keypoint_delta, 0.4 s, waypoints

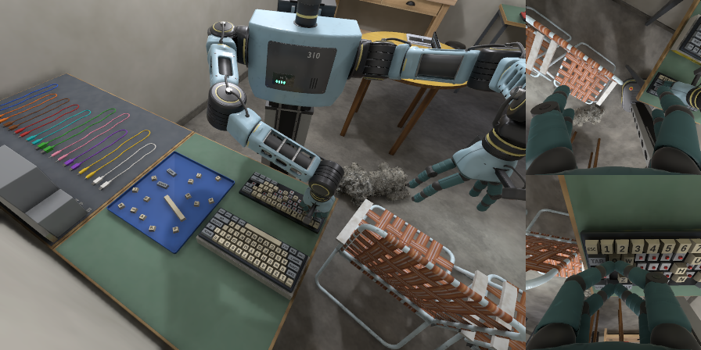R 204 642 401, 13 97 22, -87 0 50, 0, tips 18 -5 131, 19 9 131, -19 7 131, -19 -4 131. L 415 389 288, 0 100 0, -99 0 13, 112, tips 19 66 131, 19 -66 131, -19 -66 131, -19 66 131. Base. Camera 688, 4 77 64, 100 -6 0

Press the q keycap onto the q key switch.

R500496499500500502500500502t501516491i500477487m500478487r500522486 L500501498 B500500500
